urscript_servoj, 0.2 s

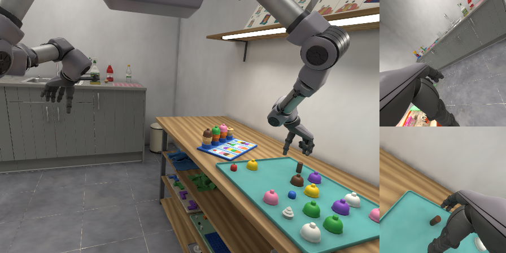R joints -43 42 87 -4 -54 120, 134 -630 879, 0 0 -100, 0 -100 0, 84, tips 15 -3 125, 25 96 126, 5 96 125, -11 40 66, -27 38 59. L joints -30 23 132 157 76 -125, 312 333 1008, 9 21 -97, -76 -61 -20, 96, tips 15 12 123, 26 -105 124, 5 -106 125, -16 -106 122, -40 -102 103. Torso joints 662. Base. Camera -678 14 1211, 94 -20 -27, -19 -98 8
servoj([-0.7518, 0.7272, 1.5195, -0.0773, -0.9380, 2.0901]) # right
rq_move(32) # right
set_thumb([0.015, -0.003, 0.125]) # right
set_index([0.025, 0.096, 0.126]) # right
set_middle([0.005, 0.096, 0.125]) # right
set_ring([-0.011, 0.040, 0.066]) # right
set_little([-0.027, 0.038, 0.059]) # right
servoj([-0.5167, 0.4035, 2.3112, 2.7431, 1.3230, -2.1877]) # left
rq_move(0) # left
set_thumb([0.015, 0.012, 0.123]) # left
set_index([0.026, -0.105, 0.124]) # left
set_middle([0.005, -0.106, 0.125]) # left
set_ring([-0.016, -0.106, 0.122]) # left
set_little([-0.040, -0.102, 0.103]) # left
set_torso([0.662])
set_base([0.000, 0.000, 0.0000])

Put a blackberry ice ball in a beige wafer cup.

servoj([-0.8289, 0.7460, 1.4086, -0.1106, -0.7763, 2.1767]) # right
rq_move(31) # right
set_middle([0.005, 0.097, 0.125]) # right
servoj([-0.5166, 0.4026, 2.3113, 2.7404, 1.3227, -2.1883]) # left
set_base([0.000, 0.000, -0.0002])
